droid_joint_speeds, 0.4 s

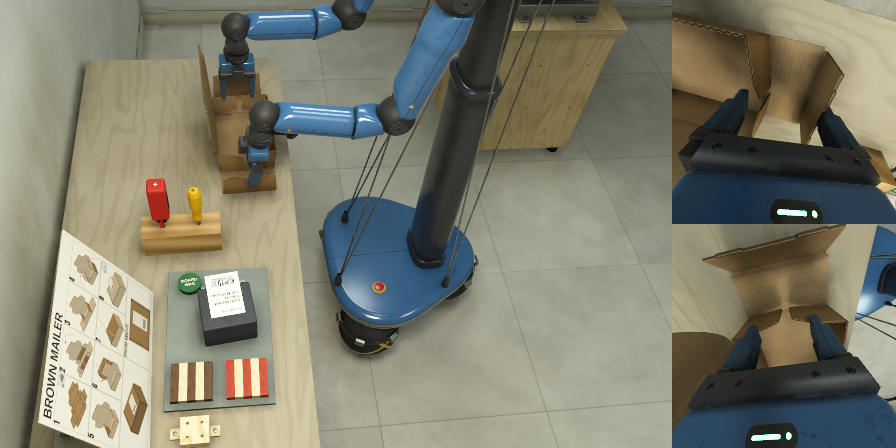R joints -10 15 82 0 -97 -80, 525 -138 83, 1 0 -100, -100 0 -1, 69. L joints -5 7 89 11 -88 5, 511 137 68, 14 -20 -97, 2 98 -20, 94. Torso joints 835. Base. Camera 608 1436 1463, -16 -60 -78, -98 17 7

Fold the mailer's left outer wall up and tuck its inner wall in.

[0.00, 0.00, 0.00, 0.00, 0.00, 0.00, 0.26, -0.22, 0.06, -0.41, -0.37, 0.34, 0.21, 0.00, 0.000, 0.000, 0.000, 0.000]
